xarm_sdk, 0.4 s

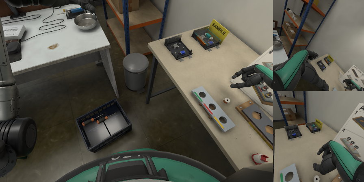R 355 -448 87, 27 39 -88, 83 -56 0, 19, tips 14 23 124, 15 70 125, 6 44 74, -10 40 66, -21 39 59. L 517 42 337, -20 -91 -36, -98 19 7, 96, tips 15 12 123, 21 -106 124, 4 -106 125, -13 -107 122, -28 -104 102. Base. Camera 106 -10 522, 50 -8 -86, -14 -99 1
right.set_servo_cartesian([354.9, -448.5, 87.0, 179.8, -28.4, 55.9])
right.set_gripper_position(167)
right.move_thumb(14.5, 23.2, 124.1)
right.move_index(14.7, 70.3, 125.0)
right.move_middle(5.9, 43.6, 74.1)
right.move_ring(-10.0, 40.3, 65.6)
right.move_little(-21.1, 39.4, 59.2)
left.set_servo_cartesian([517.3, 42.2, 337.0, 169.5, -68.4, -91.2])
left.set_gripper_position(850)
left.move_thumb(15.0, 12.0, 123.1)
left.move_index(21.1, -105.7, 124.2)
left.move_middle(4.0, -106.2, 125.3)
left.move_ring(-12.6, -106.9, 121.5)
left.move_little(-28.1, -104.4, 102.2)
base.move(0.0, 0.0, 0.0)

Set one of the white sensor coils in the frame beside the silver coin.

right.set_servo_cartesian([291.5, -447.2, 55.6, 179.8, -27.9, 61.0])
right.set_gripper_position(166)
right.move_thumb(14.7, 23.9, 124.1)
right.move_index(14.3, 70.5, 125.1)
right.move_middle(6.2, 43.5, 74.0)
right.move_ring(-10.1, 40.3, 65.2)
right.move_little(-20.8, 39.4, 59.3)
left.set_servo_cartesian([517.0, 42.1, 337.0, 169.6, -68.4, -91.2])
base.move(-0.1, 0.1, 0.0)
